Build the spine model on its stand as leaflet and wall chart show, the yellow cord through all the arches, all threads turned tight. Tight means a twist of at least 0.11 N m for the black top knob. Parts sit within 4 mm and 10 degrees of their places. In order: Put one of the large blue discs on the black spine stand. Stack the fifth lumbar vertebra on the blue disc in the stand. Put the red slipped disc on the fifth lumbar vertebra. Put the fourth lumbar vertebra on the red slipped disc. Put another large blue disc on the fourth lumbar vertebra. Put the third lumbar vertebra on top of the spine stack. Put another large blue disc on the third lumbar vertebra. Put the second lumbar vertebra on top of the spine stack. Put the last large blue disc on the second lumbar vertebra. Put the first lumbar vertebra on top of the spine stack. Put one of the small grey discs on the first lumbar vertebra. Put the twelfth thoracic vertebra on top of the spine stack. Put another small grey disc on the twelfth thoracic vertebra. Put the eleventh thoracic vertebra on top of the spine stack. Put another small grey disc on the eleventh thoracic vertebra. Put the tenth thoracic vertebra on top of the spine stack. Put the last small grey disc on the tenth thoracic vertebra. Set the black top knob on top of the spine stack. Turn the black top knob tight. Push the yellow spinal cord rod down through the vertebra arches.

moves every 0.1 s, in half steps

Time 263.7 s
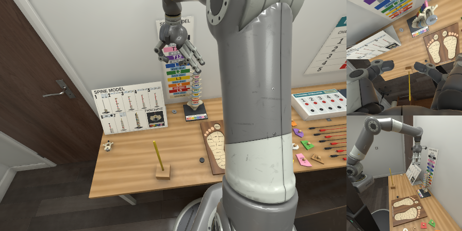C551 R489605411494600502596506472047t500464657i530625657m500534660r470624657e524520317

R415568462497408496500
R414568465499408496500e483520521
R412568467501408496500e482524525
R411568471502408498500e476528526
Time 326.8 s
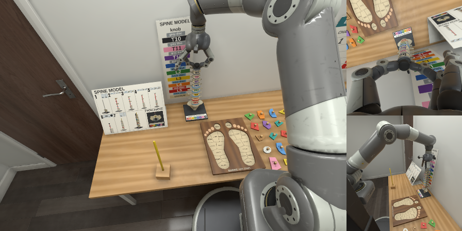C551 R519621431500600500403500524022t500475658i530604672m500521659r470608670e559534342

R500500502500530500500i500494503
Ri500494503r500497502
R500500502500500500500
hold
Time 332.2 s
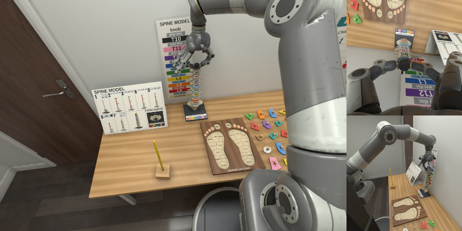C551 R520622431500600500403499474036t500469658i530616664m500528660r470618663e561535343

R500500500500400500500i500505496
R500500500500400500500r500503497
R500500498500402500500i500505496r500501499
R500500498500418500500i500505495
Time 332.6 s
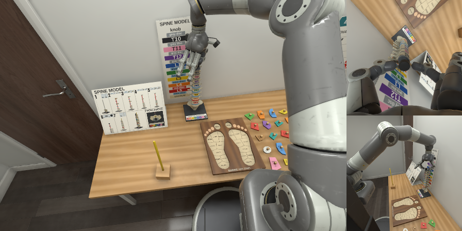C551 R520622431500600500449500414036t500469658i530621661m500528660r470624658e564536344

R502500500500440500500i500504496
R502500500502468500500i500504496
hold
R498498500500500500500
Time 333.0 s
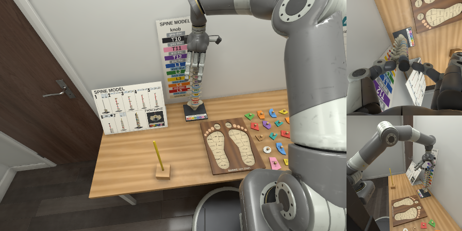C551 R520622431500600500475500403036t500469658i530621661m500528660r470625657e566536344

hold
R500500500
Rt500504500i500504497m500496500
R502500498500504500500t500512500m500488500
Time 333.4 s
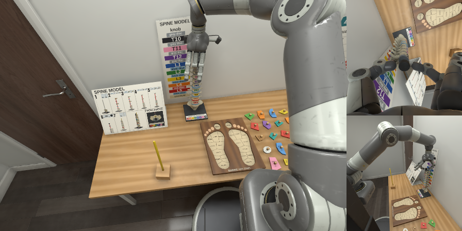C551 R520621431500600500475500403035t500470658i530622660m500528660r470625657e565536345

R500500500500506500500t500512500
R500500500500508500500t500506500m500498500
R500500500500510500500t500497499i500499501m500499498r500499501e505502503
R498502498500522500500t500498498i500495505m500495496r500494505
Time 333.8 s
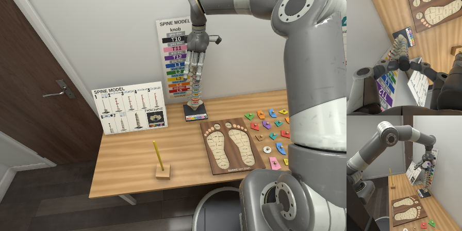C551 R520621431500600500469500405024t500476659i530624657m500523661r470624657e566537345

R498500498500540500500t500500497i500493506m500493496r500493506
R498498500500566500500i500492507r500492506
R500498502500588500500t500505498i500491507m500493498r500492506
R500498502500596500500i500493505r500492506
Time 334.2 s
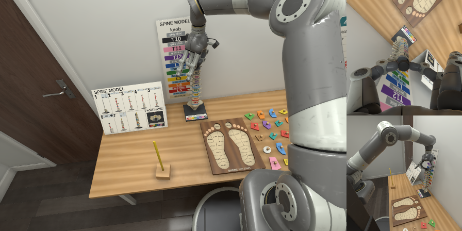C551 R519622431500600500429500430023t500474657i530615665m500521659r470615664e563536344

R500498502500598500500i500494504r500492505e488496498
R500498502500600500500m500493498r500492505
R500500502500600500500i500496503r500492505
R500500502500594500500i500495503r500492505
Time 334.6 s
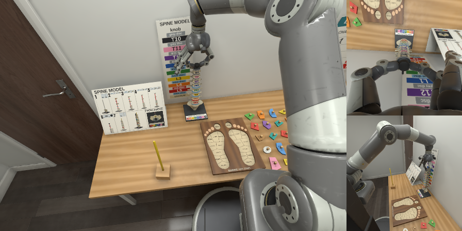C551 R519622431500600500401500489023t500475657i530609669m500521660r470607670e560534343

R500500502500578500500i500496502r500492505
R500500502500558500500i500499500r500494503e494500501
R500500502500530500500i500498501
Ri500495502
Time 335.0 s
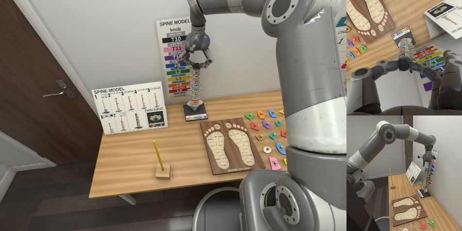C551 R519622431500600500409500542022t500475657i530605672m500520660r470598675e559534342

R502500502500500498500r500498501
Ri500496502r500497501
Ri500495502
R500500500500500500500
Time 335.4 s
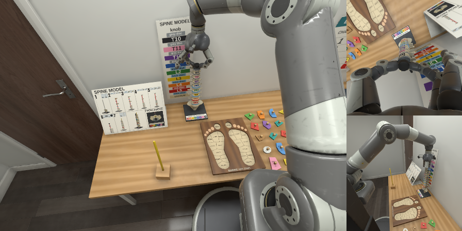C551 R519622431500600500410500543022t500475657i530599674m500520660r470595676e558534342

hold
hold
hold
R500500500500500500500
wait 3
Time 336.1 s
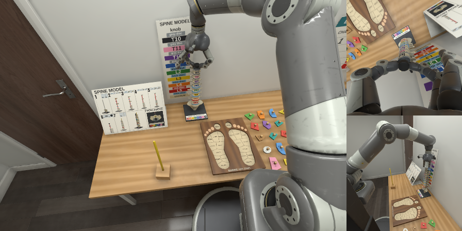C551 R519622431500600501410500543022t500475657i530595676m500520660r470594676e558533342

R500500502500496500500
R502500502498492500500t500502499m500497499
R502500502498490500500t500499500m500501500
R500500502500488500500t500498500m500502500
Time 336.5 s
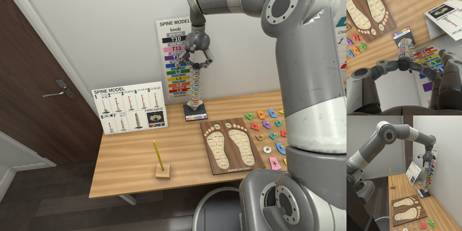C551 R519622431500600500407500538024t500474658i530595676m500521660r470594676e559534342

R500500502500478500500t500497500m500503500
R500500500500462500500t500496500m500504500
R500500498500434500500t500494501i500511494m500506500r500511494
R502500498500412500500t500496500i500517491r500519489
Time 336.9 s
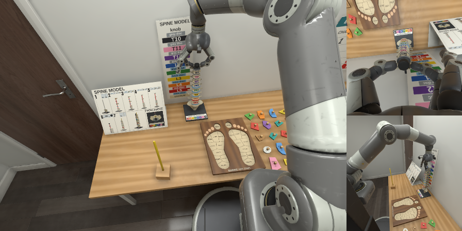C551 R519621431500600500400500499034t500469658i530600673m500526660r470600674e560534343

R502500498500402500500t500499500i500517490r500520488
R500500498500400498500i500515490r500518488
R500500498500400498500i500513490r500513491e517510507
R500500498500402500500i500510492r500508493
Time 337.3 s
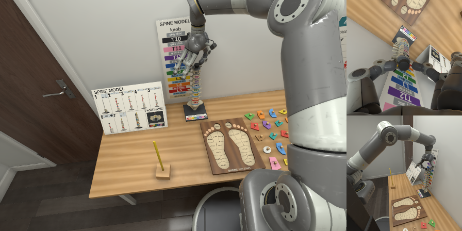C551 R519622431500600500429500430036t500469657i530620661m500528660r470622659e563535344

R502500500500406500500i500506495r500504496
R500500500500420500500i500503497r500502498
R500500500500442500500
R500500500500470500500i500501499
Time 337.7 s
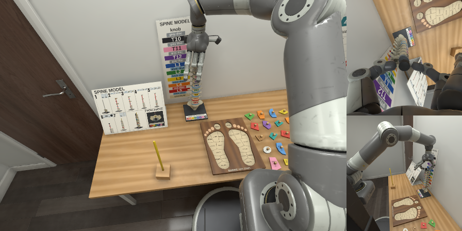C551 R520622431500600500475500403036t500469658i530624657m500528660r470625657e565537345

hold
Ri500501500
hold
Rt500505500m500495500
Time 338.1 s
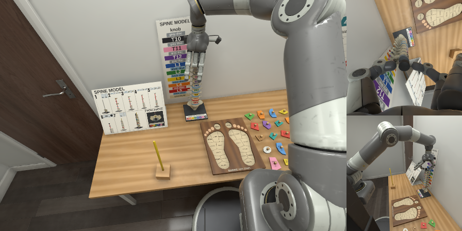C551 R520622431500600500475500403036t500469658i530626656m500528660r470624657e565537345

R502498498500504500500t500512500m500488500
R500500498500506500500m500488500
R500500500500508500500t500499500m500499500
R500500500500512500500t500498499i500498501m500498498r500498502
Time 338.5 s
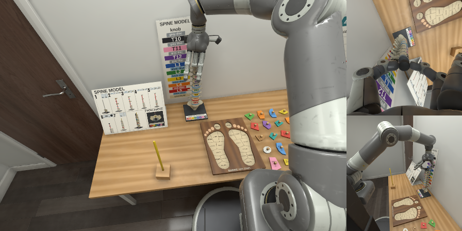C551 R520621431500600500470500404025t500475658i530625657m500523661r470624657e565536345

R500502500500524500500t500500498i500495505m500495496r500493506
R498500500500542500500t500502498i500493506m500493496r500493506
R498500500500568500500i500492506m500494497r500492506e494498499
R500500502500586500500t500505498i500492506m500492497r500492506
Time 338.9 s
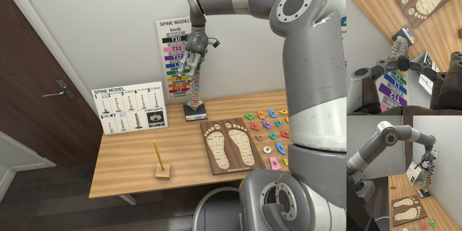C551 R519622431500600500435500424023t500475657i530616664m500521659r470616664e564536344

R500498502500574500500i500492506m500493498r500492506
R500498502500550500500t500504499i500492505r500492505
R500500502500536500500i500492505r500492505
R500500502500532500500i500492505m500493497r500492505
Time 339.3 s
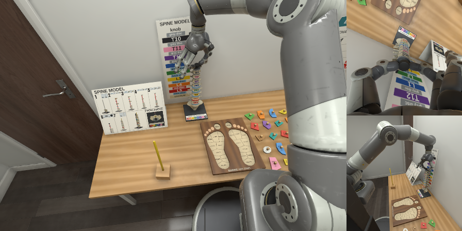C551 R519622431500600500411500454023t500475657i530607670m500521660r470607670e562535344

R500500502500532500500i500492505r500492505
R500500502500534500500i500492504r500492504
R500500502500538500500
R500500502500560500500e496498499
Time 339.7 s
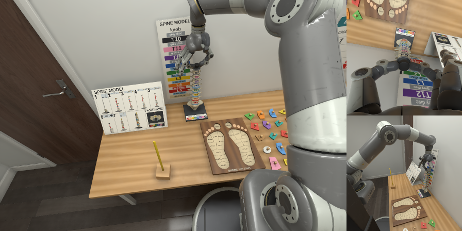C551 R519622431500600500401500483022t500475657i530598675m500521660r470598675e561535343

R500500502500584500500i500496501r500496501
R500500502500584500500
R500500502500568500500
R500500502500542500500
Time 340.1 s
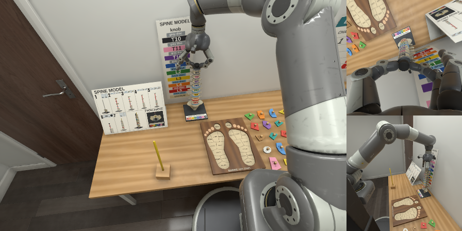C551 R519622431500600500408500538022t500475658i530594676m500521659r470594676e558534342

R500500502500516500500
hold
R500500500500500500500
hold
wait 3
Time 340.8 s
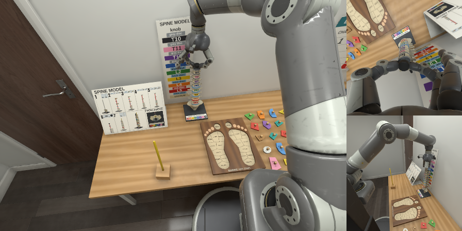C551 R519622431500600500409500542022t500475658i530594676m500521659r470594676e558533342

R500500500500496500500m500494498
R500500500500492500500t500501499m500498499
R500500500500492500500t500499500m500501500
R500500500500490500500t500498500m500502500
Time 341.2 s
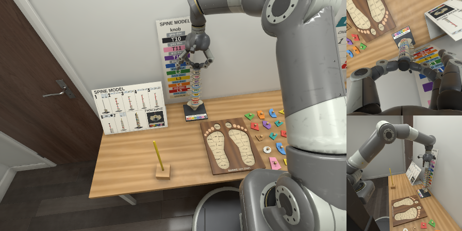C551 R519622431500600500408500538024t500474658i530594676m500521660r470594676e558533342

R500500500500478500500t500497500m500503500
R500500500500462500500t500496501m500504500
R500500500500436500500t500495500i500512494m500505500r500512494
R502500498500412500500t500497500i500517491r500517491
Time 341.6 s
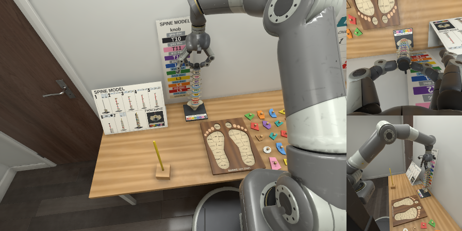C551 R519622431500600500400500508032t500471658i530596675m500526660r470596675e559534342

R502500498500402500500i500521488m500503500r500521488
R500500498500402498500i500515491r500514491
R500500500500402498500i500512492r500511492e518510509
R500500500500402500500i500508493r500509493
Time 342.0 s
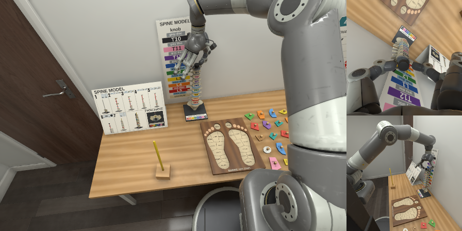C551 R519622431500600500422500438036t500469658i530619662m500528660r470617663e563535344

R502500502500406500500i500505495
R500500498500420500500i500504496r500505496
R500500498500442500500
R502500500500470500500i500505496
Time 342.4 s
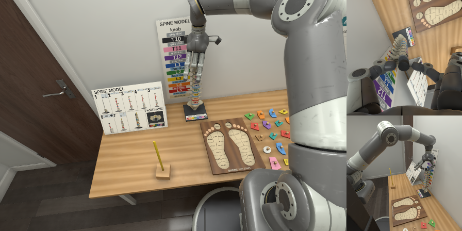C551 R520622431500600500471500404036t500469658i530620661m500528660r470624657e565536345

Ri500505496
hold
hold
R500500500500504500500t500505500m500495500
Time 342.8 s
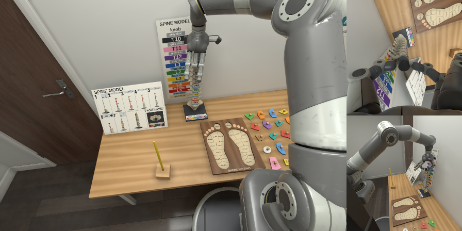C551 R520622431500600500475500403036t500469658i530624658m500528660r470625657e565536345

R500500500500508500500
R500500498500508500500t500505500m500495500
R500498498500506500500t500503500m500495500
R500498500t500503500m500495500
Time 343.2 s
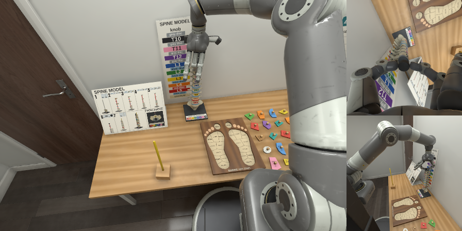C551 R520622431500600500469500405026t500474658i530623658m500522660r470625657e565536344

Rt500497500m500495500
R500500500500504500500t500502498i500499500m500494497r500498502
R500500500500512500500t500507496i500496503m500487493r500493506
R500500502500524500500t500511495i500493506m500482490
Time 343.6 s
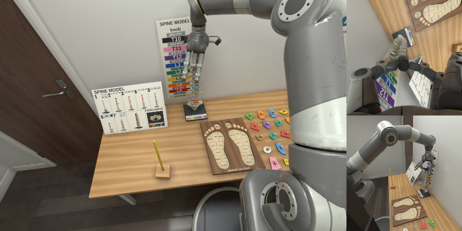C551 R520622431500600500465500406023t500474657i530619662m500520660r470623659e565536344

R500500502500532500500i500493505m500483491r500492506
R500498502500536500500t500511496i500495504m500481491r500492506
R500498502500536500500i500495503r500492506
R500500502500536500500i500493504r500492505e498502500
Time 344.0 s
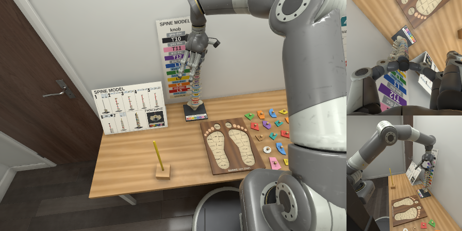C551 R520622431500600500440500420021t500476657i530610669m500520660r470612667e564535344

R500500500500536500500i500495503r500492505
R500500500500536500500i500493504m500481490r500492505
R500500502500536500500i500493504r500492505
R500500502500536500500r500492504
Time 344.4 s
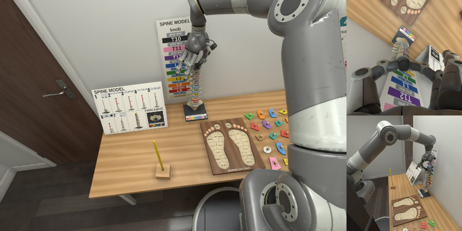C551 R519622431500600500420500440021t500476657i530602673m500520660r470602673e563535344

R500500502500536500500i500495502
R500500502500536500500
R500500502500536500500i500497501r500496501
R500500502500536500500i500496502
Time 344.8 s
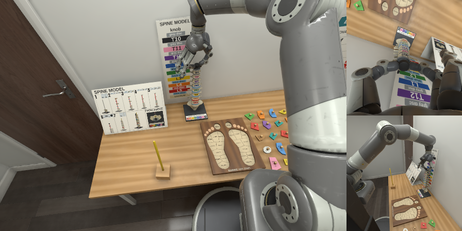C551 R519622431500600500408500461021t500476657i530598675m500520660r470597675e561534343

R500500502500536500500
R500500502500536500500e498502502
R500500502500536500500
R500500502500536500500
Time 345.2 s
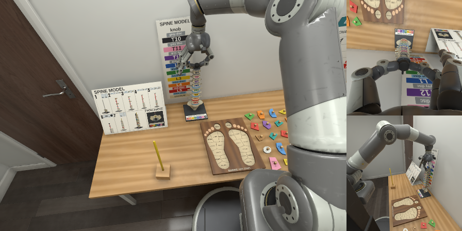C551 R519622431500600500400500492021t500476657i530594677m500520660r470594676e561534343

R500500502500536498500
R500500502500536500500
R500500502500538500500
R500500502500536500500
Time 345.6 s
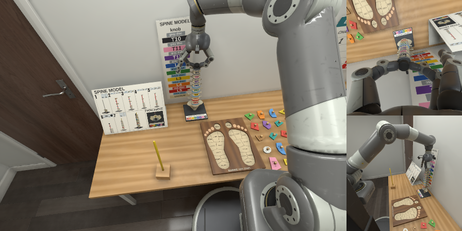C551 R519622431500600500402500520021t500476657i530594677m500520660r470594676e559534342

R500500502500534500500
R500500502500520500500
R500500502500506500500
hold
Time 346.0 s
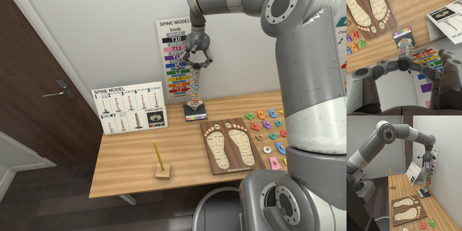C551 R519622431500600500405500532021t500476657i530594677m500520660r470594676e558533342

hold
R500500502500496500500t500505498m500490496
R500500502500492500500t500499500m500499500
R500500502500490500500t500499500m500501500
R502500502498490500500t500498500m500502500
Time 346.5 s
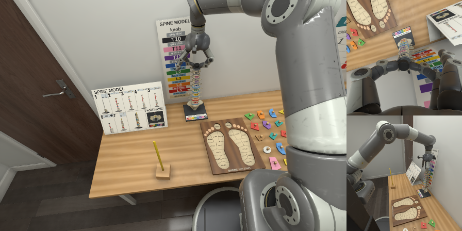C551 R519622431500600501404500529024t500474658i530594677m500521660r470594676e558533342

R502502502498478500500t500497500m500503499
R500502500500462500500t500493501i500509496m500507499r500509496
R500500498500436500500t500494500i500517491m500507499r500519490
R499498496500412500500t500498500i500517490m500505500r500518490e519506507
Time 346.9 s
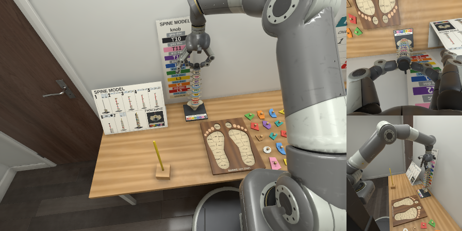C551 R519622431500600500400500499035t500469658i530603673m500527660r470603672e559534343

R500500498500400500500i500515490r500516489
R502502500500398500500i500513490r500513491
R500500500500398500500i500511491r500510493
R500500498500400500500i500508493r500506495e532516511
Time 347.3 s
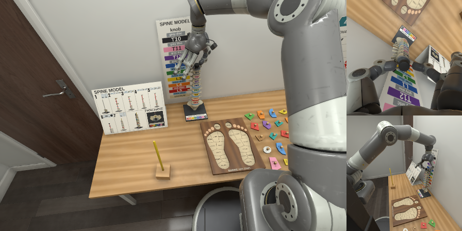C551 R519622431500600500430500429037t500469658i530620661m500529660r470622659e563535344

R502500498500414500500r500502498e539522514
R504500499500434500500r500502498e528518512
R500498500500462500500
R498500500500486500500
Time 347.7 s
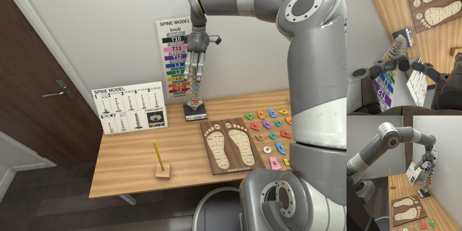C551 R520622431500600500472500404036t500469658i530624657m500529660r470624657e569539346

hold
R500500500
Rt500502500m500499500
R500500498500504500500t500505500m500496500
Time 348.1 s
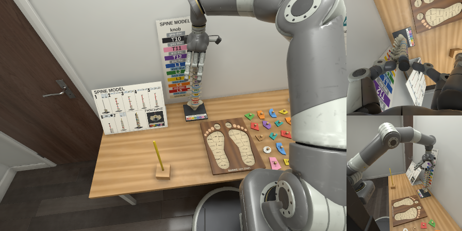C551 R520622431500600500475500403036t500469658i530624657m500529660r470624657e569539346

R500500500500506500500
R500500500500508500500t500504500m500496500
R500500500500508500500t500503500m500496500
Rm500496500
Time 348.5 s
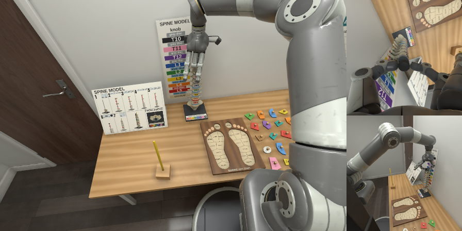C551 R520622431500600500469500405027t500474658i530624657m500524660r470624657e569539346

Rt500497500m500496501
R500498498500502500500t500499500m500499500
R500498498500508500500t500504498i500497503m500493497r500496503
R500500500500520500500t500509496i500494505m500486493r500493506
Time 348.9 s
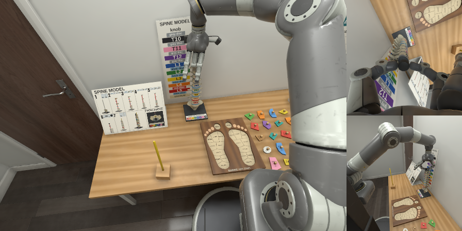C551 R520622431500600500468500405026t500473658i530624657m500522660r470624657e569539346

R500500500500530500500t500512494i500493506m500483490r500493506
R500498500500536500500t500510495i500492506m500484491r500492506
R500498500500536500500t500512495i500492506m500483491r500492506
R500498500500536500500t500511495i500492506m500483492r500492506
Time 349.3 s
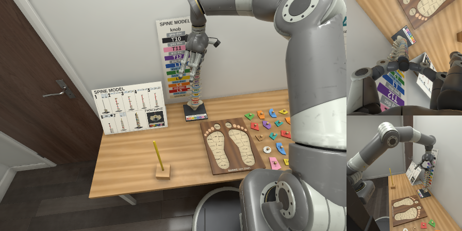C551 R520622431500600500444500417021t500476657i530615665m500520659r470614665e568538346

R500500500500536500500i500492505r500492505e500500500
R500500500500536500500i500492505r500492505
R500500500500536500500i500492505r500492505
R500500502500536500500i500492505r500492505
